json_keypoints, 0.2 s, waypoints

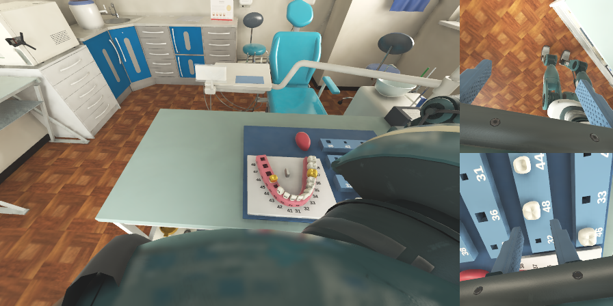R 135 -610 118, 0 0 -100, -86 51 0, 36. L 361 321 471, 0 0 -100, 0 -100 0, 110. Base. Head -30 48. Camera 97 -40 540, 58 -33 -74, -50 -87 0
{"right": {"points": [134.6, -610.1, 238.5, 158.8, -624.1, 118.5, 110.8, -595.8, 118.5]}, "left": {"points": [360.8, 320.8, 590.7, 360.9, 255.7, 470.8, 360.8, 385.7, 470.7]}, "base": [0.0, 0.0, 0.000], "head": [-0.525, 0.839]}

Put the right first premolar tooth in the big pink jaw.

{"right": {"points": [110.5, -653.7, 233.5, 133.7, -669.5, 113.5, 86.6, -639.5, 113.5]}, "left": {"points": [360.8, 320.9, 590.6, 360.9, 255.8, 470.6, 360.8, 385.8, 470.5]}, "base": [0.0, 0.2, 0.000], "head": [-0.522, 0.838]}
